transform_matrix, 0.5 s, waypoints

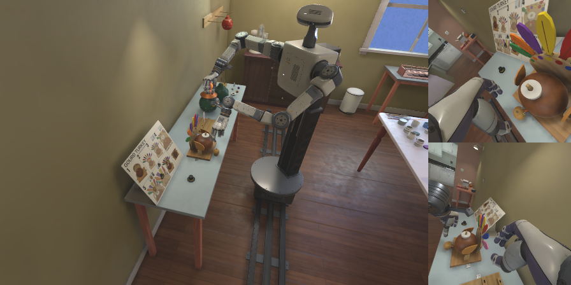R 540 -269 1008, 22 41 -88, 91 25 34, 22, tips 15 28 124, 24 65 125, 6 66 125, -10 40 66, -21 39 59. L 612 4 847, -1 0 -100, -83 -56 0, 63, tips 15 -8 124, 24 -85 125, 6 -86 125, -10 -40 66, -21 -40 59. Base. Camera 1137 1011 1708, -35 -70 -63, -91 42 4
right matrix: -0.357 0.907 0.222 0.540 0.879 0.245 0.409 -0.269 0.317 0.341 -0.885 1.008; gripper: 0.022; thumb: 0.015 0.028 0.124; index: 0.024 0.065 0.125; middle: 0.006 0.066 0.125; ring: -0.010 0.040 0.066; little: -0.021 0.039 0.059
left matrix: 0.559 -0.829 -0.005 0.612 -0.829 -0.559 0.001 0.004 -0.003 0.004 -1.000 0.847; gripper: 0.063; thumb: 0.015 -0.008 0.124; index: 0.024 -0.085 0.125; middle: 0.006 -0.086 0.125; ring: -0.010 -0.040 0.066; little: -0.021 -0.040 0.059
base: 0.000 0.000 0.000

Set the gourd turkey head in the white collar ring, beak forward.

right matrix: -0.359 0.907 0.222 0.540 0.879 0.247 0.409 -0.269 0.316 0.341 -0.885 1.008; gripper: 0.023
left matrix: 0.576 -0.817 -0.002 0.614 -0.817 -0.576 -0.001 0.007 0.000 0.002 -1.000 0.755; index: 0.024 -0.086 0.125; middle: 0.006 -0.087 0.125
